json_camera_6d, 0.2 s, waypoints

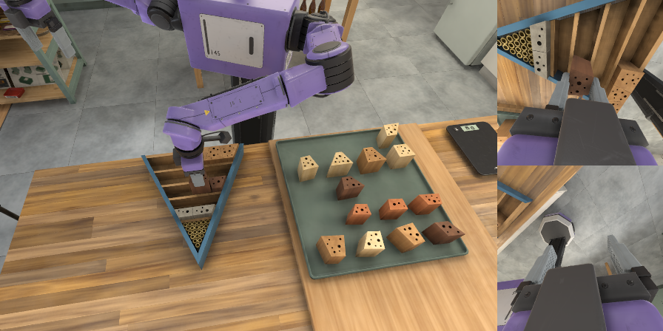R -522 -313 739, 0 56 83, -96 -24 17, 94. L -140 28 779, 0 56 83, -15 -82 55, 38. Base. Camera 787, 0 -56 -83
{"right": {"position": [-0.522, -0.313, 0.739], "rotation": [-0.296, 0.790, -0.536, -0.955, -0.244, 0.169], "gripper": 0.094}, "left": {"position": [-0.140, 0.028, 0.779], "rotation": [-0.988, 0.128, -0.081, -0.152, -0.818, 0.555], "gripper": 0.038}, "base": [0.000, 0.000, 0.000]}

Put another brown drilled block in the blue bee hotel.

{"right": {"position": [-0.522, -0.313, 0.740], "rotation": [-0.296, 0.790, -0.536, -0.955, -0.244, 0.169], "gripper": 0.094}, "left": {"position": [-0.138, 0.036, 0.790], "rotation": [-0.989, 0.127, -0.082, -0.151, -0.818, 0.555], "gripper": 0.028}, "base": [0.000, 0.000, 0.000]}
